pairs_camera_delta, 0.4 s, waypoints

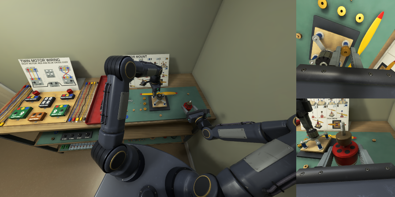R 277 56 698, -26 -57 78, 96 -21 17, 57. L 48 -43 810, 0 62 78, -32 -74 59, 23. Base. Head 20 52. Camera 715, 0 -62 -79

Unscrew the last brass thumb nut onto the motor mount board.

R: position x=+0 y=+0 z=-1 rotation rx=+0.1 ry=+0.0 rz=+0.0 grip=-10 | L: position x=-4 y=-9 z=-25 rotation rx=+0.0 ry=+13.1 rz=+16.0 grip=-23 | head pan=-0.1 tilt=+0.0
